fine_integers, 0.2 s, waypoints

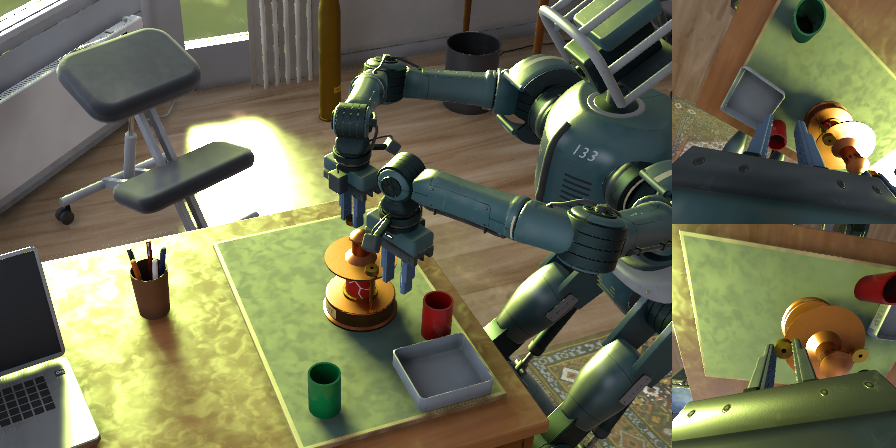R 493 -112 920, 0 1 -100, -36 93 1, 23. L 502 127 955, 0 -1 -100, 38 -92 1, 31. Base. Camera 1007 1242 1973, -27 -76 -59, -94 34 0
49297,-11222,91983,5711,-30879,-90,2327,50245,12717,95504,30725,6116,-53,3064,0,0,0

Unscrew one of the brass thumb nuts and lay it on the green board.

48374,-12699,91154,3274,-31243,-83,1683,50263,9706,95292,30730,6106,-56,3064,-12,4,-1
